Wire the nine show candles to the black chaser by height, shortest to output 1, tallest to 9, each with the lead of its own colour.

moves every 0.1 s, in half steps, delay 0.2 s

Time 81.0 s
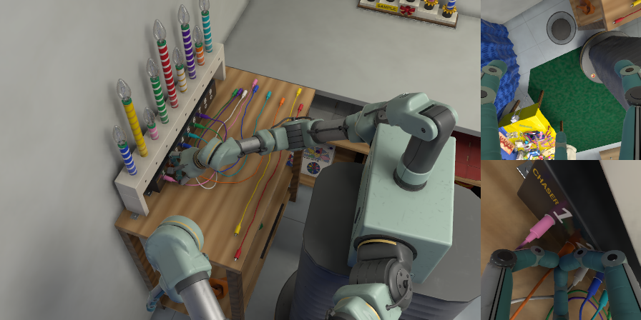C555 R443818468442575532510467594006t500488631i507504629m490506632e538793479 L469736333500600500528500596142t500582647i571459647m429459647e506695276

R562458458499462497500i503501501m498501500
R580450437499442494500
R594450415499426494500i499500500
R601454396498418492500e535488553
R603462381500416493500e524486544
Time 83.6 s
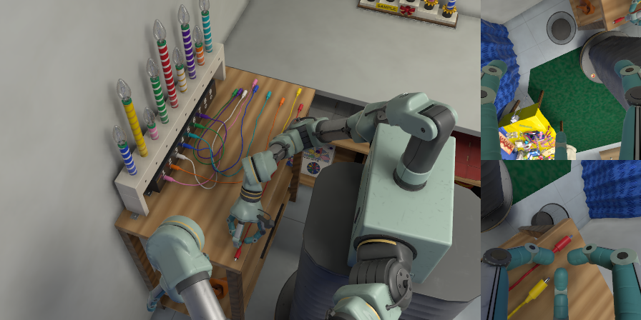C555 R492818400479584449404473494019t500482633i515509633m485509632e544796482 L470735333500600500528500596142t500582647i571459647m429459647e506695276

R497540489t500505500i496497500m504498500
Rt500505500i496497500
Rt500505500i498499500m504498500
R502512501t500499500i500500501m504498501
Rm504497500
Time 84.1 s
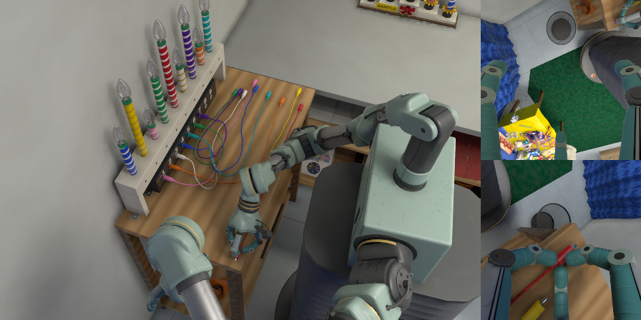C555 R491824397479584450404473494012t500486633i513508632m488507632e545801476 L470735333500600500528500596142t500582647i571459647m429459647e506695276

Rt500502498i497498499m502498498
Rt500505497i495497497m503498496
hold
Ri495497498
Rt500504498i496498500
Ri498499502
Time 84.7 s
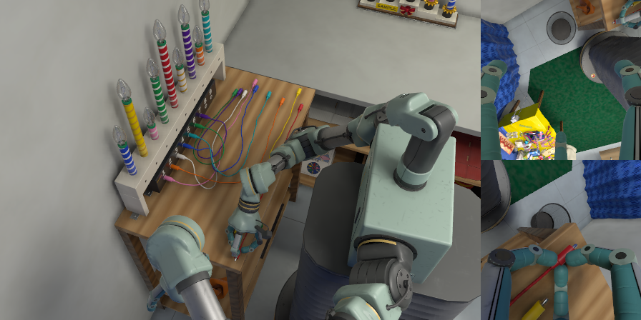C555 R491825397479584450404473494011t500487632i512507630m490506632e546801476 L470735333500600500528500596142t500582647i571459647m429459647e506695276

R502504501500502500500
R502492501
R504476505500510500500m503497498
R505454515499526502500
R508438536496544502500t500503498i498499499m504497498
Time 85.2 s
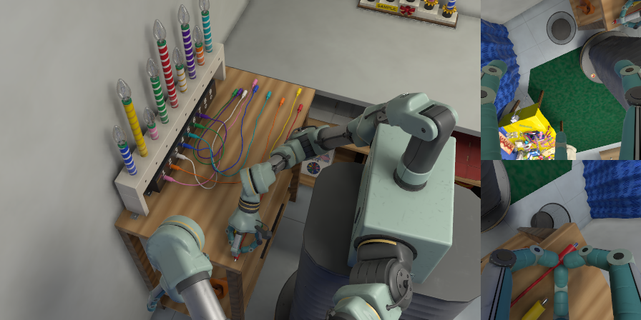C555 R491825397479584450404473494008t500488632i511506630m490506631e545801476 L470736333500600500528500596142t500582647i571459647m429459647e506695276

R511430573494556506500t500504498i497499498e520480555
R514434608492562505500i496498498m505497497e541478578
R514446639494560506500t500505498i495497497m506496496e562474596
R515458656494556506500e579470604
R513470667497550505500t500505497i497498498e594466606
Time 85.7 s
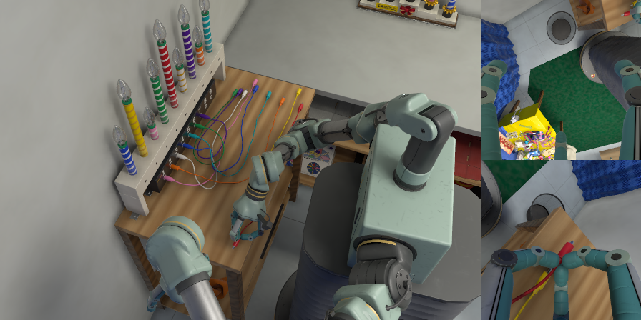C555 R491814406465582456406471520004t500490631i508505630m491506632e547798483 L470736333500600500528500596142t500582647i571459647m429459647e506695276

R514478669497544505500t500505497m506495495e604462601
R512486673497540505500e611458594
R510490672497538505500e615456587
R509494673498536503500e615452577
R507498672500534504500
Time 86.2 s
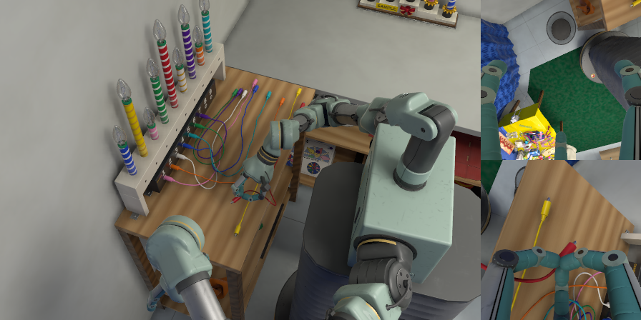C555 R493807437449580468420470551002t500491632i506504629m492506632e565792503 L470735333500600500528500596142t500582647i571459647m429459647e506695276

R505502673500534504500
R503504672500534504500
R502506674500534504500
R500508673501536506500e573456530
R497512673501536506500e561466519
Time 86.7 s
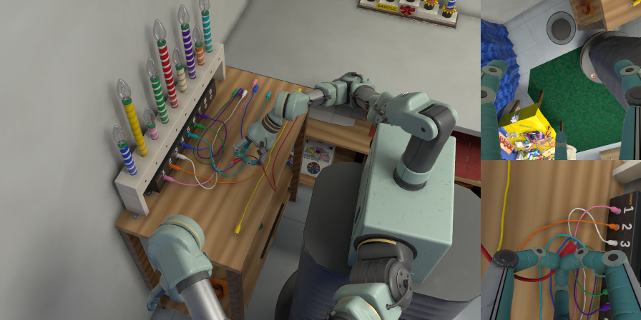C555 R494807471441578479434469569002t500491632i506504629m492506632e587782516 L470735333500600500528500596142t500582647i571459647m429459647e506695276

R494514671501538506500e546476513
R489518671500540507500e531484508
R483522669500544507500e513498501
R476528667500550507500e493516493
R467532657502556508500t500505497i497498499m507494495e470532484
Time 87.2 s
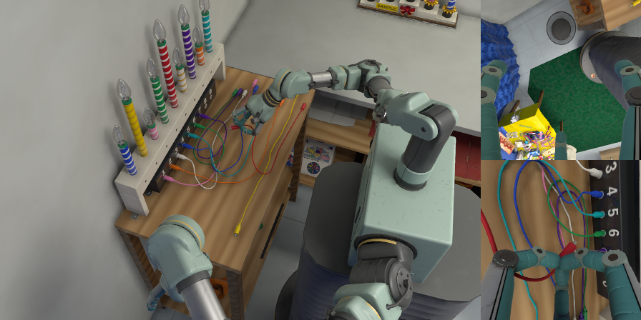C555 R492809505435576494454467582002t500491632i506504629m492506632e599775521 L470735333500600500528500596142t500582647i571459647m429459647e506695276

R456536633502562508500t500506496i496497498m508494494e447552471
R450536606503560507500t500507496i495497497m509493493
R448532571501546506500t500508495i494496496m510493492
R456524543502528504500
R470516521
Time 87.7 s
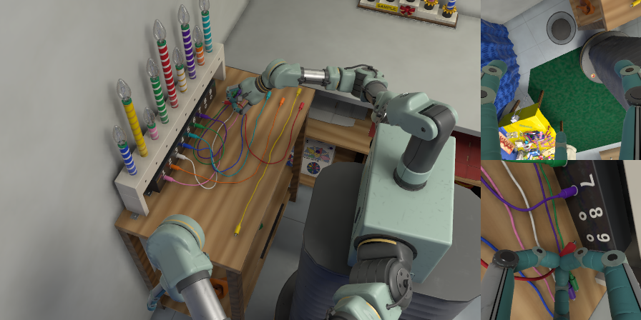C555 R486814534434573518488466593002t500491632i506504629m492506632e594781518 L470735333500600500528500596142t500582647i571459647m429459647e506695276

R486508508502506501500
R494504501t500506496i497498498m507494494
hold
hold
hold
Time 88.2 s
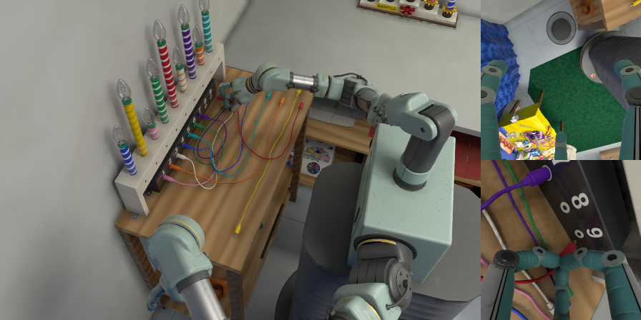C555 R480818540436572527500465594001t500491632i506503629m492506632e587785514 L470735333500600500528500596142t500582647i571459647m429459647e506695276

hold
R501500498
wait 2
R491504499500506500500
R481506500499512497500
R475508503499512497500
R475504506
R476502508500504500500
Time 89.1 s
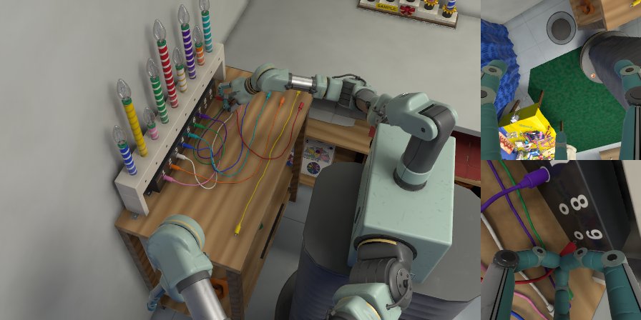C555 R478818540436572528502465594001t500491632i506503629m492506632e585786513 L470735333500600500528500596142t500582647i571459647m429459647e506695276

R475500510
R475498510
R474498512t500507496i496497498m509494494
R478500509t500508495i495497497m510493493
Ri494496496m511493492
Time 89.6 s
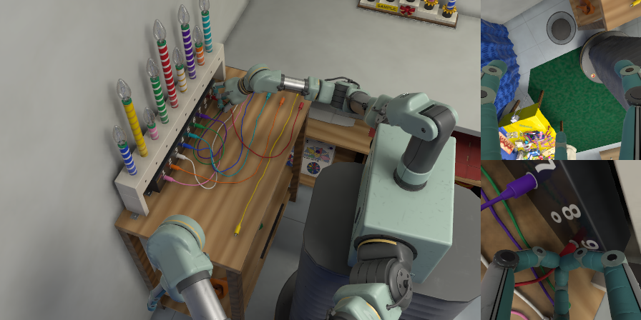C555 R474819542438573530505465594001t500491632i505503629m491506632e579787512 L470735333500600500528500596142t500582647i571459647m429459647e506695276

hold
Rm512493491
hold
hold
R494500501t500508496i496498498m510494493
R504500498500500500500t500502498i502501500m504498496
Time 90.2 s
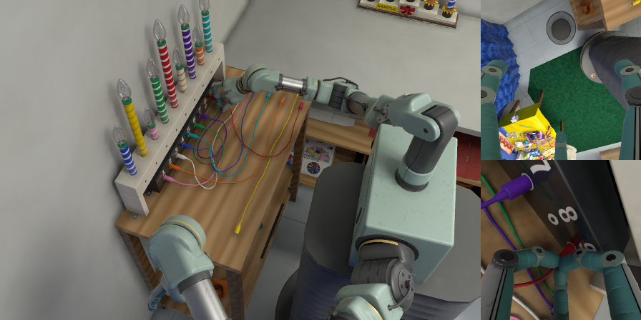C555 R473819542439573530505465594001t500490632i504503629m491505633e577787511 L470735333500600500528500596142t500582647i571459647m429459647e506695276

R508500495t500495500i508505503m497502499
R510496495t500492501i511506504m494503500
R521486489505496496500t500492501i511506504m494503500
R534474488514492492500t500496501i508504504m495503501
R546466487531480481500i503501501m498501500
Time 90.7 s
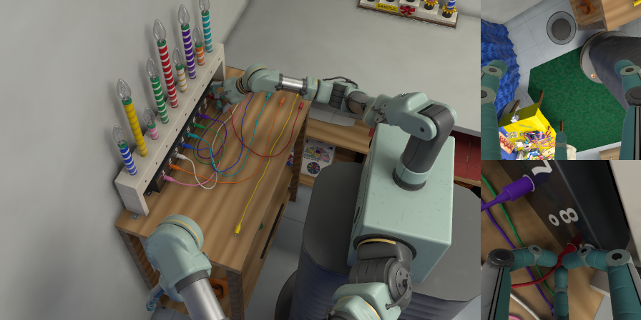C555 R473818542439573530504465594013t500485632i511507631m487508632e578787512 L469736333500600500528500596142t500582647i571459647m429459647e506695276

R555464488546470468500i500500501
R561462489556462457500i499499500
R566460492560458450500
R571462495558456445500
R576464496555454443500
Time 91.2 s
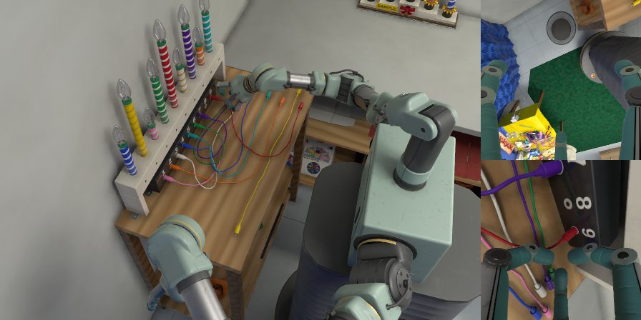C555 R483812540446574539482444581020t500482633i516509633m484509632e583782516 L470735333500600500528500596142t500582647i571459647m429459647e506695276

R579466498551452438500
R584468498546452434500
R587472500543452432500
R589476502536452431500
R589478504533450429500
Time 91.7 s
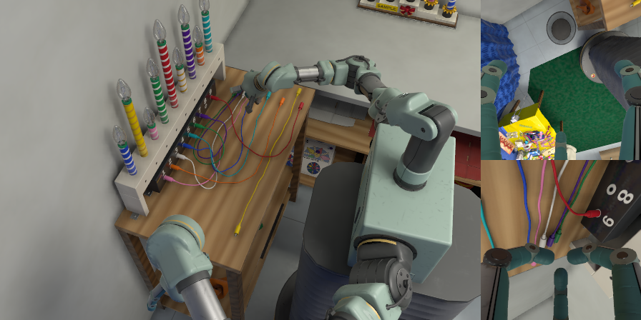C555 R498805540462577552437437546020t500482633i515508633m484509632e588772522 L470735333500600500528500596142t500582647i571459647m429459647e506695276

R590482507529450428500
R589486509522450427500
R587492508519450425500
R585498508515448424500
R583502510509448425500
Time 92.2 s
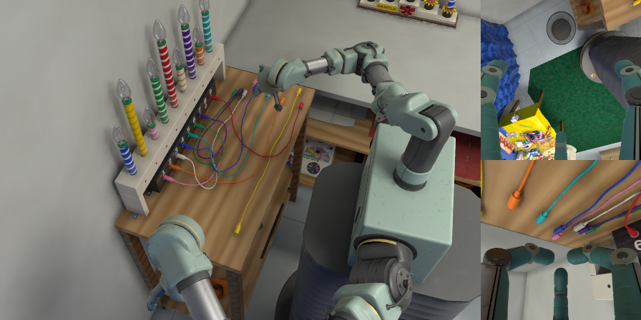C555 R516801541480579558405470508020t500482633i515508633m484509632e594761526 L470735333500600500528500596142t500582647i571459647m429459647e506695276

R581508511505446425500
R576514510499446426500
R571522511495444426500
R566528511490444425500
R559538511486444428500
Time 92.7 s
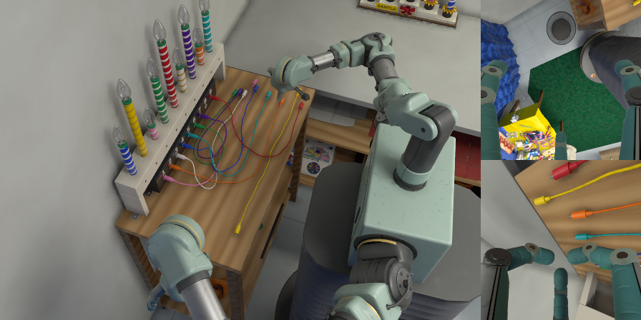C555 R531802543499581559406519472020t500482633i515508633m484509632e599754528 L470735333500600500528500596142t500582647i571459647m429459647e506695276

R550544510481444429500
R540552511478444434500
R531556510475446439500
R522556507478456453500
R514550504484468466500
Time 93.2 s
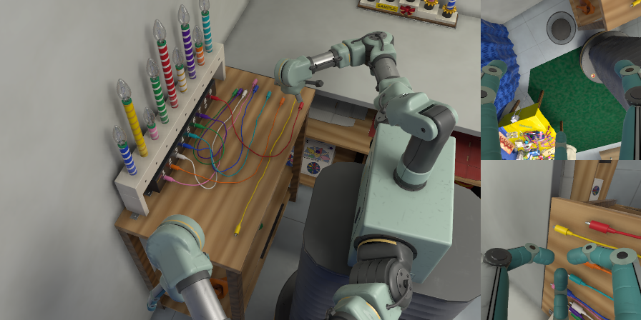C555 R542809545517583553440552438020t500482633i515508633m484509632e600753529 L470735333500600500528500596142t500582647i571459647m429459647e506695276

R508534503
hold
hold
hold
hold
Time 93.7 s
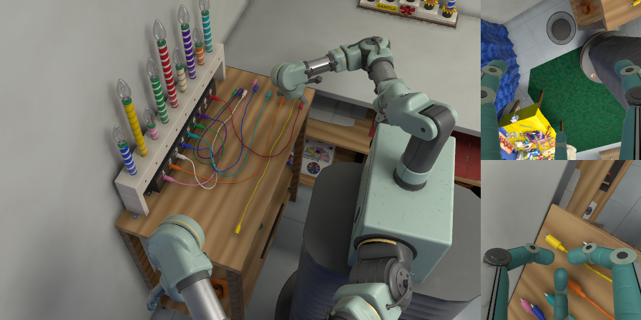C555 R544817546524584549463555425020t500482633i515508633m484509632e599757528 L470735333500600500528500596142t500582647i571459647m429459647e506695276

R511518521500492500500
R518534539500486500500
R518548542500486500500
R513550532500488500500t500504500i496498500m503498501
R507538516t500505500i495498500m504498501
R503524507t500505500i495497500m504498500
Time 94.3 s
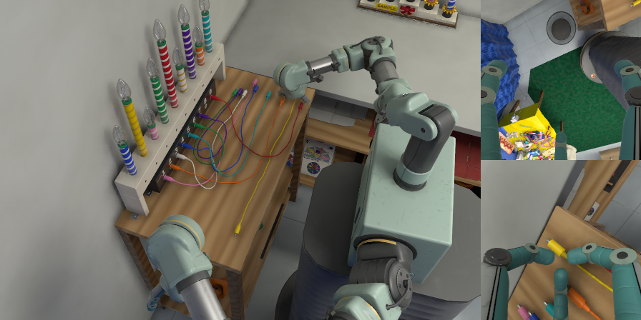C555 R546821550522584550467554423020t500482633i515508633m484509632e601757527 L470735333500600500528500596142t500582647i571459647m429459647e506695276

Rt500499500i495497499m505497499
R504512498i499499499m505497499
hold
Rt500502499i496499497m502499498
Rt500504499i494498497m504498497
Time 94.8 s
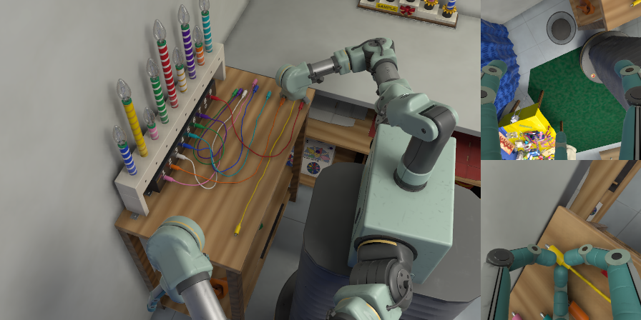C555 R546825552520584551469555422011t500485632i512506634m489506633e602758527 L470736333500600500528500596142t500582647i571459647m429459647e506695276

hold
Rm504498497
hold
R503510499
R503504499
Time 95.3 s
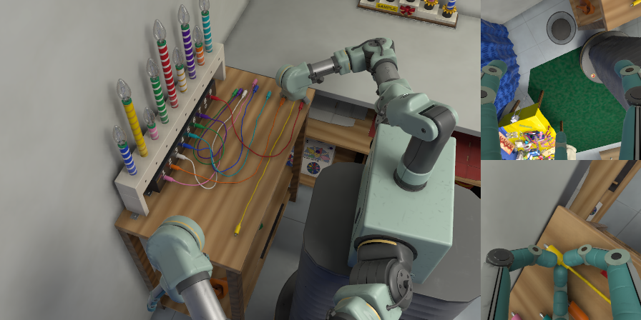C555 R546825552520584551469555422009t500486630i511506633m489506633e602758527 L470735333500600500528500596142t500582647i571459647m429459647e506695276

R503492499499498502500t500500502i495498497m505498497
R501474498500490500500
R498452496503474499500t500500501
R489436488506456499500t500501500m504498497
R474430477507440500500t500502499i496498497m505498497
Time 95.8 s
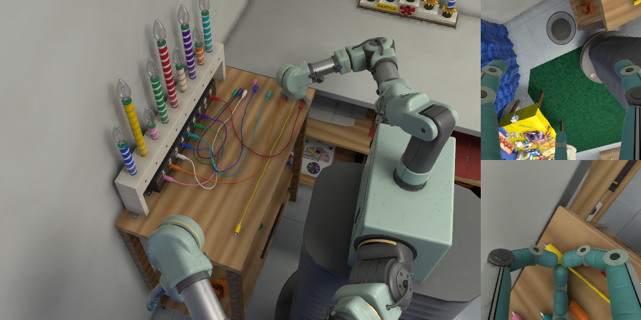C555 R546824552520584551470555422007t500487631i509505632m490505632e603757527 L470735333500600500528500596142t500582647i571459647m429459647e506695276

R456432465508432498500i495498497m505498496
R432442455509428501500t500502498i494498496m506497495
R408454444509426501500t500504498i492497495m507497496
R387470436509426501500
R370484428508426503500
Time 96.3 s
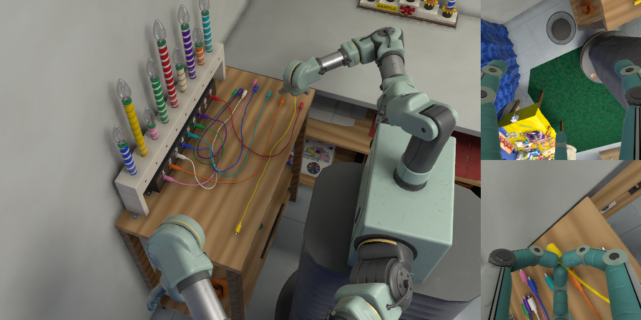C555 R540811548500581558500558419006t500488631i509504632m491505631e607749529 L470735333500600500528500596142t500582647i571459647m429459647e506695276

R357498427510428504500i492497495m507497496
R351508430508428505500t500501500
R348520437508428505500t500502500i491497495m508497495
R349528447507428507500t500503499i490497493m509497494
R355538461507426507500t500504499i489496493m511496493
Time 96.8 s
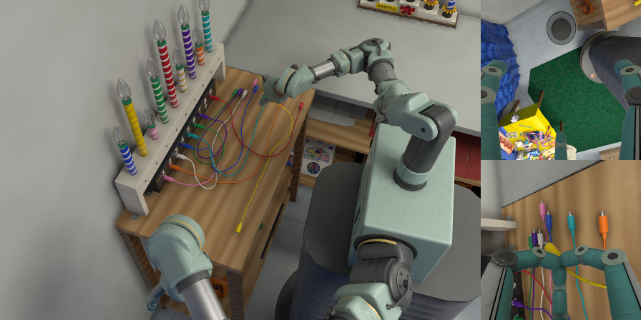C555 R514808535471578555537562431002t500491629i509502632m491503632e597760527 L470735333500600500528500596142t500582647i571459647m429459647e506695276

R367542475506426509500t500504498i488496491m512495492
R383544490506426509500
R404540503505436510500t500504498i487495491
R425532514504454509500
R445522515503472507500
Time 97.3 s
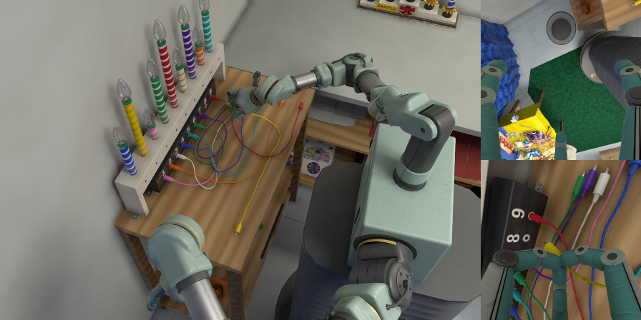C555 R486814527445575537562566458002t500492630i509503633m491503632e586770523 L470735333500600500528500596142t500582647i571459647m429459647e506695276

R469514511
R487508506
hold
hold
hold
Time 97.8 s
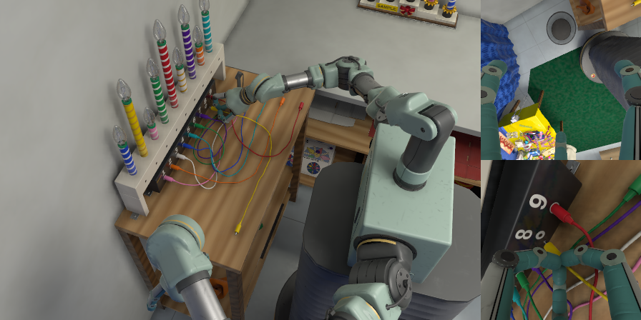C555 R475819529436572526567569473002t500492630i509503633m491503633e582771522 L470735333500600500528500596142t500582647i571459647m429459647e506695276

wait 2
R493502503498500499500
R487502506498500496500e479508492
R481502507
R480500509
R477500509
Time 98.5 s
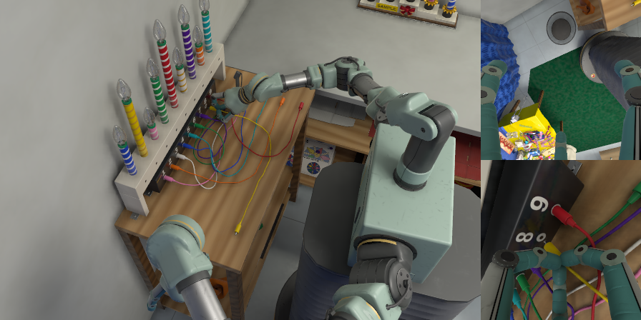C555 R473819530436573526567569473002t500492630i509503633m491503633e581772521 L470735333500600500528500596142t500582647i571459647m429459647e506695276

R475500510
R472500511
R470498510
R473498509
Rt500503499
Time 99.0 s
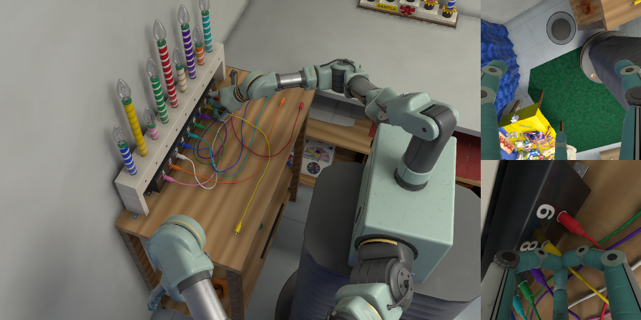C555 R470819532437574525568568472001t500493629i508504633m491505633e577773520 L470735333500600500528500596142t500582647i571459647m429459647e506695276

hold
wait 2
R495502504t500501500i489493493m511493493
R503502499500500500500t500495502i496497496m504497496
R507500497t500490503i504501499m496501499
R509498496498502499500t500488504i507503500m494503500
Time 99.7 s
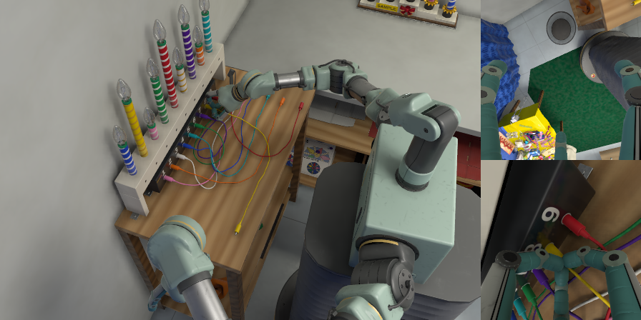C555 R469819532437574525568568472001t500495629i508506632m491506632e576773519 L470735333500600500528500596142t500582647i571459647m429459647e506695276

R521484492498508499500t500489505i507504501m493504501
R537470490498516499500t500493503
R550454492498536496500t500498501i502501501m498501501
R560446495497556493500t500501499
R562444506495572492500
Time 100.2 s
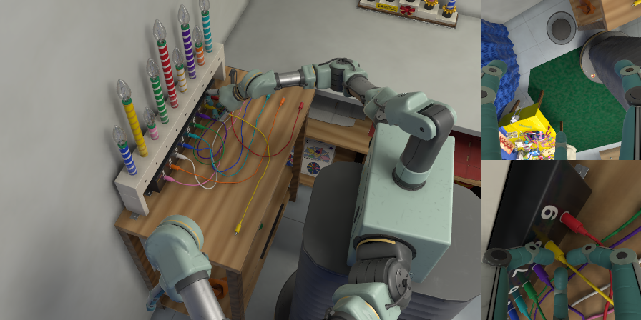C555 R471817531439574527568567470019t500482633i515509633m485509632e577772521 L469736333500600500528500596142t500582647i571459647m429459647e506695276

R560448517495580492500t500501500
R558458527494584494500
R554470534494584494500
R550482541493584496500
R543496544493584496500
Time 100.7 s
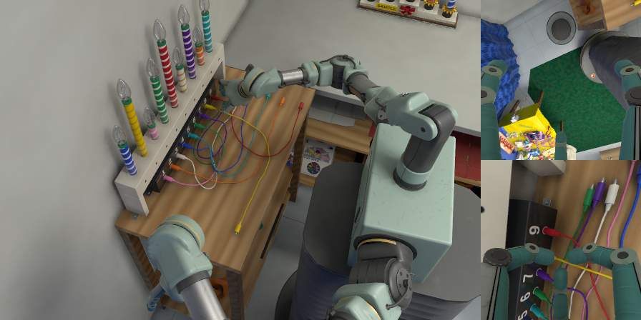C555 R483808533458578547551563441020t500482633i516509633m485509633e576770521 L470735333500600500528500596142t500582647i571459647m429459647e506695276

R537512547492584497500
R531528545490584496500
R524544541492582497500
R519554533491576499500
R514554523494560498500
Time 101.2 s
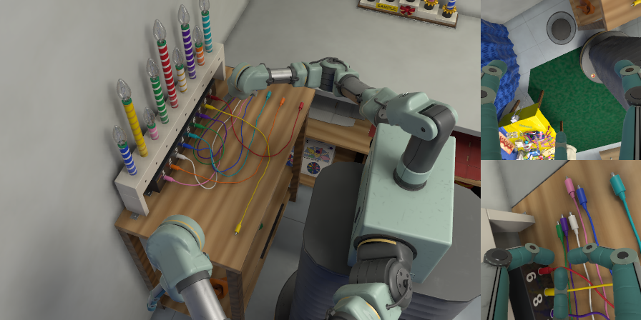C555 R492807542490582557513558419019t500482633i516509633m485509633e567770518 L470735333500600500528500596142t500582647i571459647m429459647e506695276

R509548515496544500500
R506532509
hold
hold
hold
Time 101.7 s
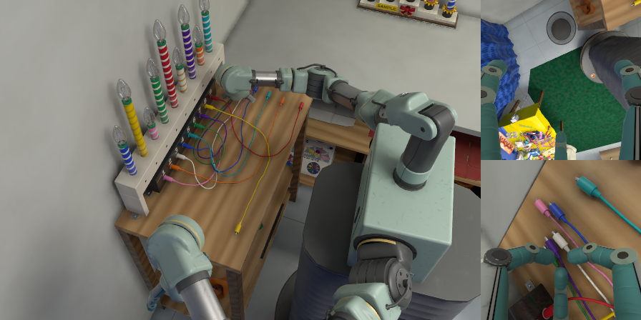C555 R495816547513584553481554418019t500482633i516509633m485509633e558773513 L470735333500600500528500596142t500582647i571459647m429459647e506695276

hold
R504518512502508501500
R507534526502516501500
R508548529502518501500
R508550521t500504500i496498500m504498500
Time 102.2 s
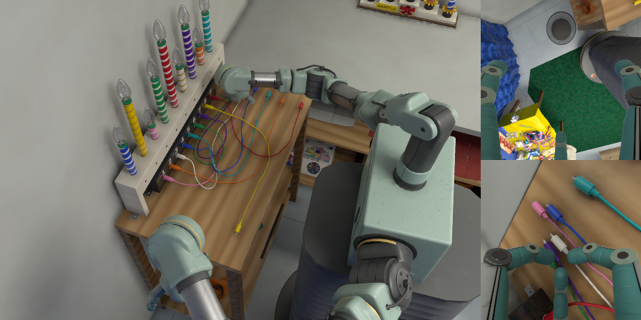C555 R495818548515584552478554419019t500482633i516509633m485509633e557773513 L470735333500600500528500596142t500582647i571459647m429459647e506695276

R505538510t500505500i495498500m505497500
R504526505499502502500t500505500i495497500
Rt500505500i499500500m505498500
Rt500499500i500501500m505498500
Rt500499500m505497500
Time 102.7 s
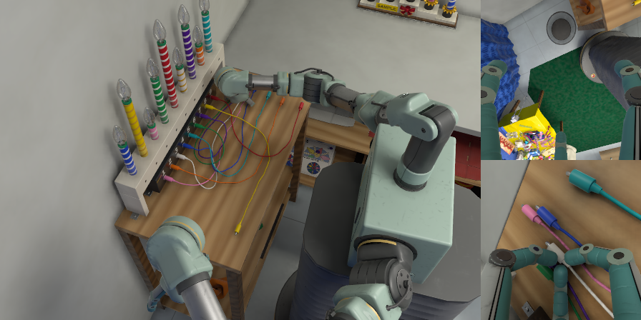C555 R496824551518584552472555421011t500487633i513506633m489506633e555774511 L470735333500600500528500596142t500582647i571459647m429459647e506695276

Rt500499500i499500500m501499499
Rt500504499i495499498m504498496
Ri494499498m504498496
Rt500504499
hold
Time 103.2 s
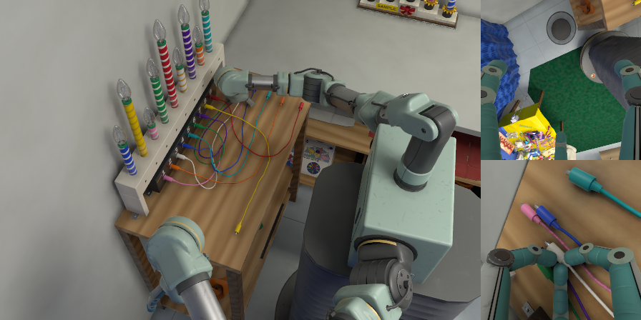C555 R496824551518584551472554421010t500486632i513506632m491505633e555774511 L470736333500600500528500596142t500582647i571459647m429459647e506695276

hold
R507502500
R513488499500498500500
R531464489503486499500
R554436475506470499500t500502499i495499497
R576414454507456500500t500502499i494498496m506498496
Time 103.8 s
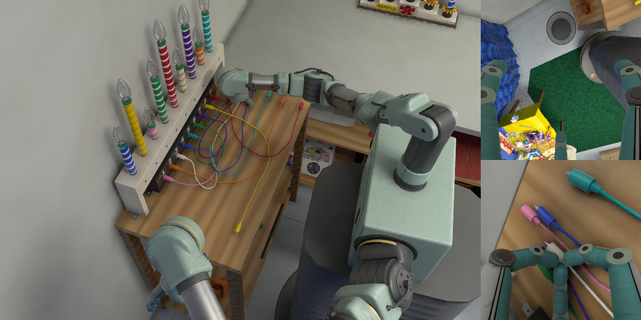C555 R496824551518584551472554421007t500489631i512506632m491504632e556774511 L470736333500600500528500596142t500582647i571459647m429459647e506695276

R593406435507448500500t500503499m506497496
R602402417507442500500t500503499i493497496m507497495
R601402400508438498500t500503499m508497495
R590404384508434498500t500503499i492496495m509497494
R568408370508430498500i491496495m510496494
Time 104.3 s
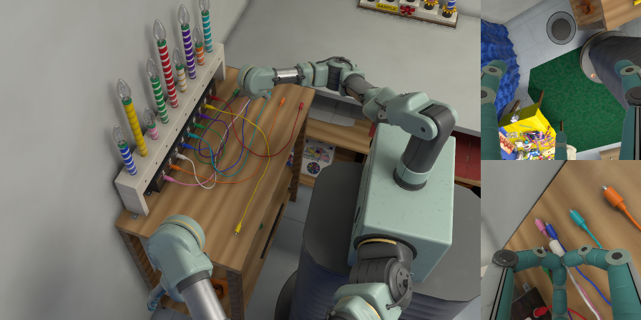C555 R509809543503582558493558419003t500492630i511505631m492503632e576770521 L470735333500600500528500596142t500582647i571459647m429459647e506695276

R531416368507426500500t500504498i490496494m511496493e526464514
R479430380509424501500t500505497i489495493m512495492e482500498
R429446399508424503500
R393466414510424504500t500504497i490496493m511496492
R375484433508426505500t500503499i492497495m509497494e434572463
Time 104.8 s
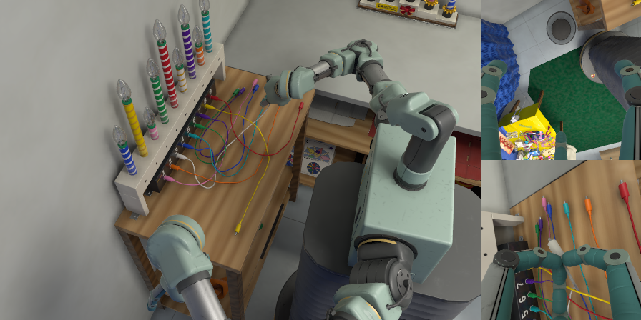C555 R518792520475578557529562428002t500492630i510504632m492503633e588760527 L470735333500600500528500596142t500582647i571459647m429459647e506695276

R363500459507428507500i491497494m510496493e446568461
R353512486506432506500t500504498i490496494m511496493e457558466
R349520511506432509500t500505497i489495492m512495491
R353524528506436509500i488495492m513495491
R380524533506452509500t500506496
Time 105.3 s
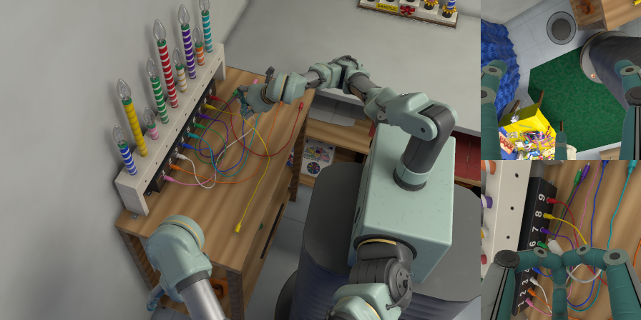C555 R494788507449575542558566452002t500492631i510504633m492503633e577771521 L470735333500600500528500596142t500582647i571459647m429459647e506695276

R413520530
R451512519
hold
Rt500505498i490496493m512495492
R499502502t500504498i491497494m510496493
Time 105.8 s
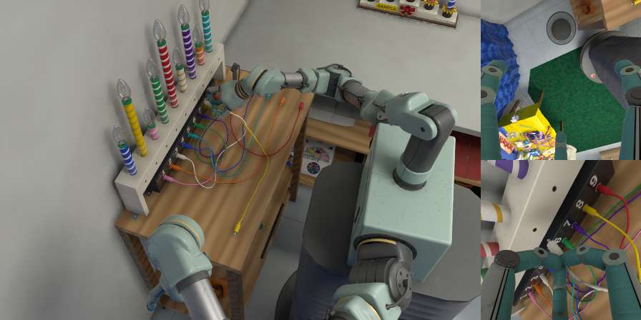C555 R471792512436572527567569472002t500493631i510504633m492503633e571776517 L470735333500600500528500596142t500582647i571459647m429459647e506695276

R502502501499500502500
R502502501
hold
hold
R493502503501496506500
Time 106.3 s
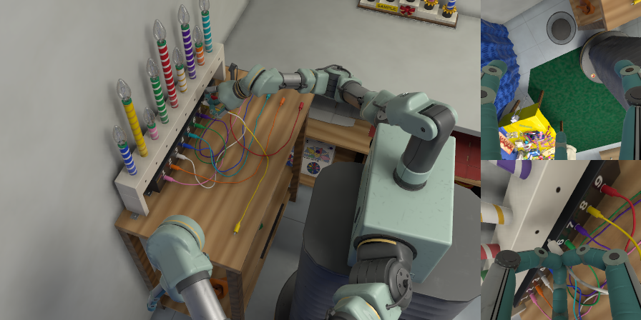C555 R470793512436572527566570473002t500493631i510504633m492503633e571776516 L470735333500600500528500596142t500582647i571459647m429459647e506695276

R485502505505492510500
R479502508507490516500
R476500508507490516500
R476500508506492513500
R479500508
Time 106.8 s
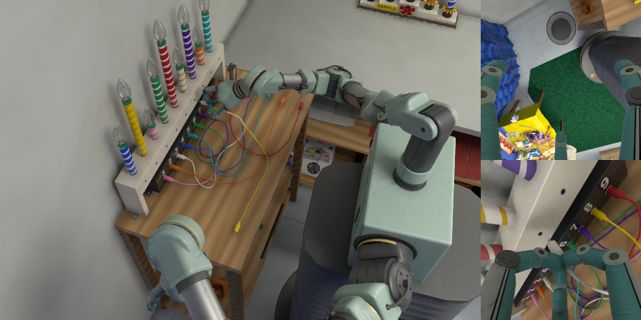C555 R468793513432569526564573476002t500493631i510504633m492503633e572777516 L470735333500600500528500596142t500582647i571459647m429459647e506695276

R477500509
R475500510
R472498511i490496493m511495492e471504489
R471500512t500504497i489494492m512494491e470504488
R475500510t500504497m513492490
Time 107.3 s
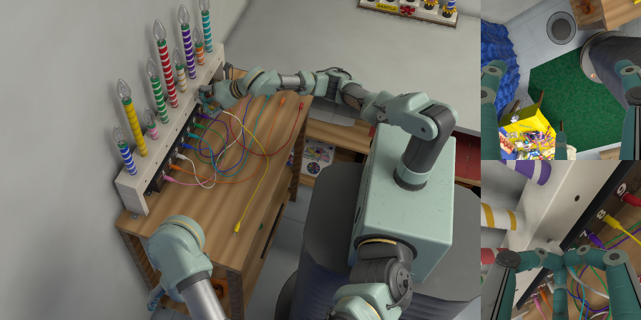C555 R464793514428564525561577480002t500494631i510505633m492504633e571778515 L470735333500600500528500596142t500582647i571459647m429459647e506695276

Rt500504497i488492491
Rt500504498i488492492
hold
hold
R496502502t500503499i489493493m512492492
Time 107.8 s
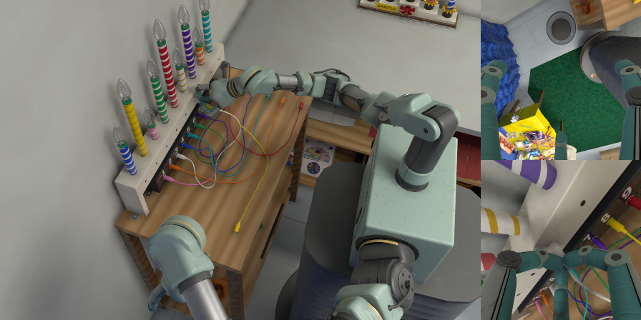C555 R462792515428564525561577480002t500495630i510507632m492505633e569779514 L470735333500600500528500596142t500582647i571459647m429459647e506695276

R503502499t500497501i495496497m504497496
R507500497t500490503i503500500m496501499
R509498496500500500500t500488503i505502501m493504500
R520488494500502500500t500488503i506503501m492505500
R534478495499508497500t500494502m495503501
R552466504503522492500t500494500i505503500m494503500
